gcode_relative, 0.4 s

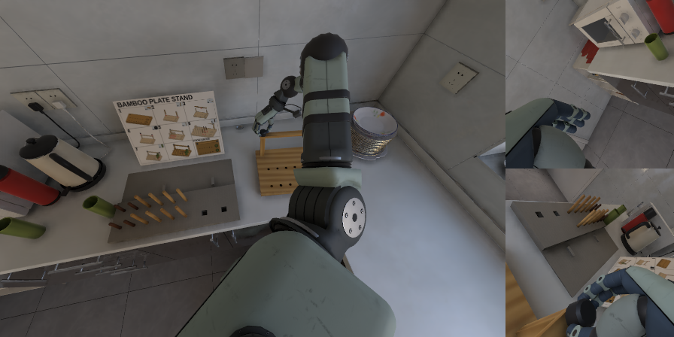R 418 -474 987, 0 0 -100, 48 88 0, 22, tips 12 22 104, 20 56 105, 5 56 104, -8 34 53. L 411 454 1155, 0 0 -100, -82 -58 -1, 81, tips 13 10 103, 18 -89 104, 3 -89 105, -11 -90 102. Base. Head -48 56. Camera 101 -55 1501, 37 -41 -84, -74 -67 0

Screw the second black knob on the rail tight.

T1 G91 G1 X0.3 Y0.1 Z0.4 A0.0 B0.1 C-42.0 S6.6
T1 M100 (thumb) 0.4 0.2 0.8
T1 M100 (index) -0.7 -2.5 -0.5
T1 M100 (middle) 0.2 -1.0 0.1
T1 M100 (ring) 0.0 0.1 -1.4
T2 G91 G1 X-0.3 Y0.4 Z-0.1
